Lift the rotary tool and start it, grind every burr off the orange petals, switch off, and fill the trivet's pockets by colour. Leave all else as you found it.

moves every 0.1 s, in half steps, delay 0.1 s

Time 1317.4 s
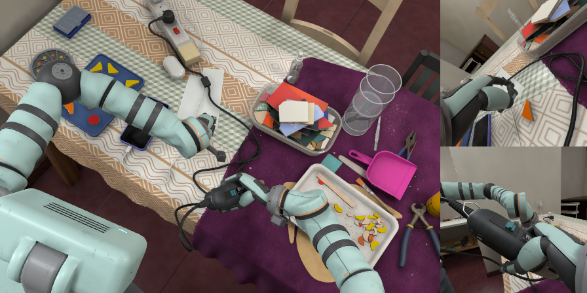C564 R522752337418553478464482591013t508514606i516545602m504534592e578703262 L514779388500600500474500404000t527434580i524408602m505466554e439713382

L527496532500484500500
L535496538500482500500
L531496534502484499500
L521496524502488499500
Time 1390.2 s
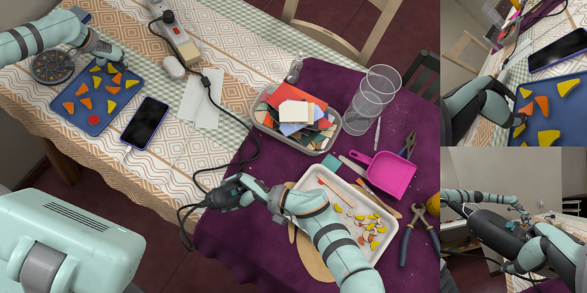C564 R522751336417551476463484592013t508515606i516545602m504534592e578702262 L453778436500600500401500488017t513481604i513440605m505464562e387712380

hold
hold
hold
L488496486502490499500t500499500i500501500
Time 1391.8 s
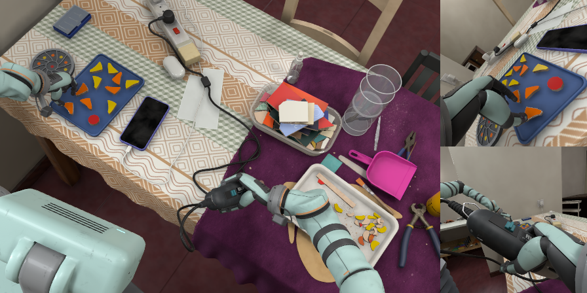C564 R522751336417551476463484592013t508515606i516545602m504534592e578702262 L425778414500600500442500418016t513481604i513441605m505464563e364688360

hold
hold
hold
L499508496
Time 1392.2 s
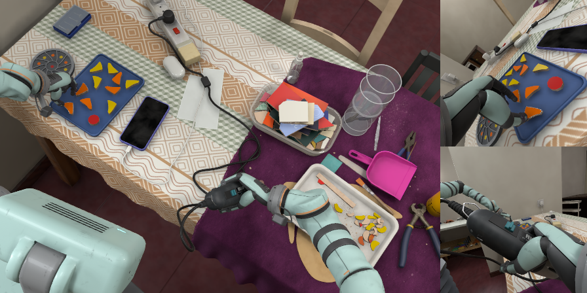C564 R522751336417551476463484592013t508515606i516545602m504534592e578702262 L425778414500600500442500418016t513481604i513441605m505464563e364688360

L499522496501498502500
L500528494
L499528496
L499520496
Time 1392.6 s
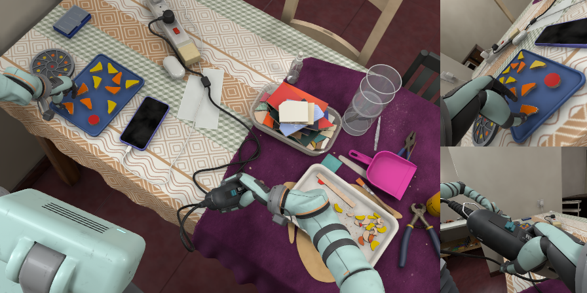C564 R522751336417551476463484592013t508515606i516545602m504534592e578702262 L425782413500600500443500418016t513481604i513441605m505464563e364690362

L499512496
hold
hold
hold
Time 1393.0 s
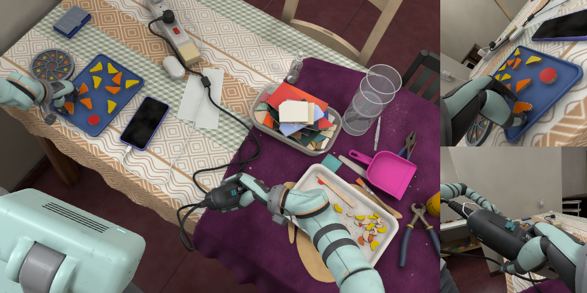C564 R522751336417551476463484592013t508515606i516545602m504534592e578702262 L425786413500600500443500418016t513481604i513441605m505464563e365693364

Lt500495500i500505500
hold
Li500505500
Lt500501500i500501500
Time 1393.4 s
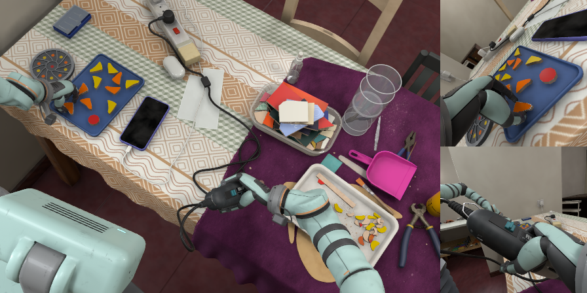C564 R522751336417551476463484592013t508515606i516545602m504534592e578702262 L425786413500600500443500418012t513478604i513444605m505464563e365693364

Lt500497499i500504499m500500498
Lm500500497
Lt500495499i500504499
Li501504499m500500497
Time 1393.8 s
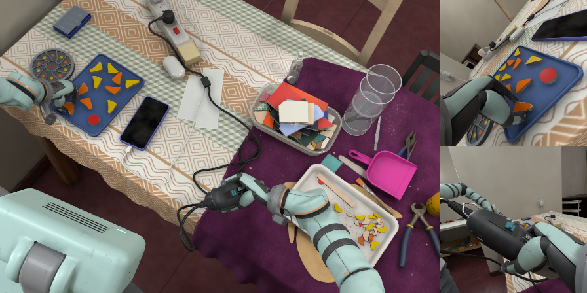C564 R522751336417551476463484592013t508515606i516545602m504534592e578702262 L425786413500600500443500418011t513478604i513445605m505463561e365693364

hold
Lm500500498
hold
Li500504499m500500499
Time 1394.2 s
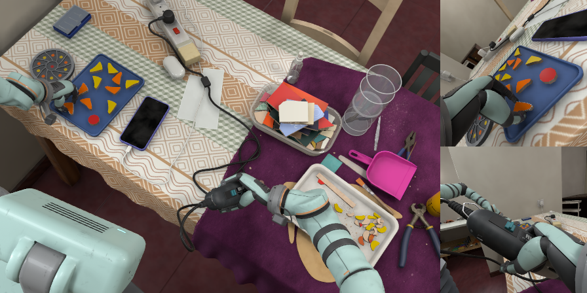C564 R522751336417551476463484592013t508515606i516545602m504534592e578702262 L425786413500600500443500418010t513477604i513445605m505463558e365693364

hold
Lm500500499
hold
hold
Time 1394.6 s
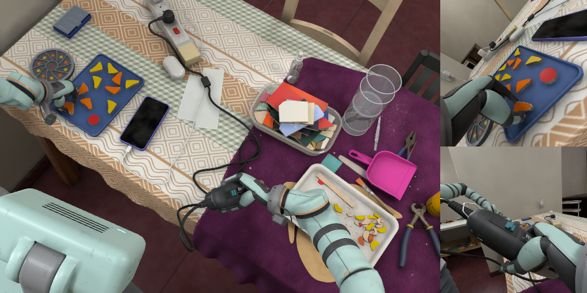C564 R522751336417551476463484592013t508515606i516545602m504534592e578702262 L425786413500600500443500418010t513477604i513445605m505463557e365693364

L499486496
L499476496
L500464497
L500458497
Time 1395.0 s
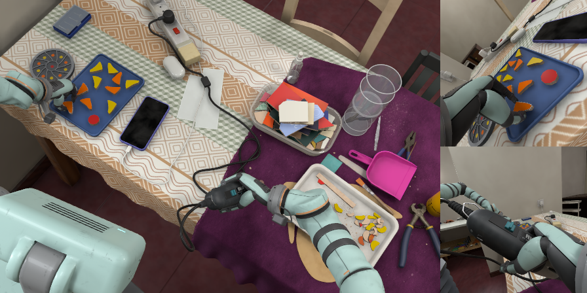C564 R522751336417551476463484592013t508515606i516545602m504534592e578702262 L424783413500600500443500418010t513477604i513445605m505463557e364690362

L500472497
L500488497
hold
hold
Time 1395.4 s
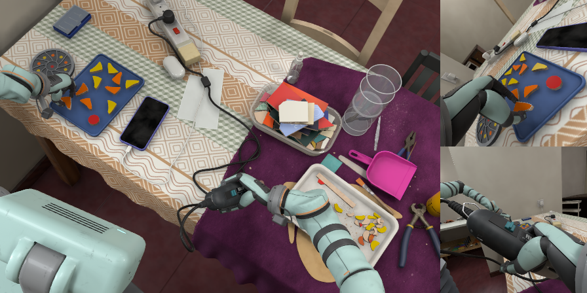C564 R522751336417551476463484592013t508515606i516545602m504534592e578702262 L425779413500600500443500418010t513477604i513445605m505463557e364688361

hold
hold
L518496490500504500500
L540496485500510500500
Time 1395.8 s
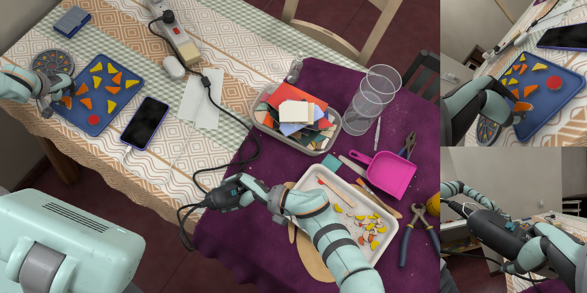C564 R522751336417551476463484592013t508515606i516545602m504534592e578702262 L425779413500600500443500418010t513477604i513445605m505463557e364689361

L570498477500518500500
L595498472500524500500
L606496468500526500500e540538544
L608496466502526499500e550538547
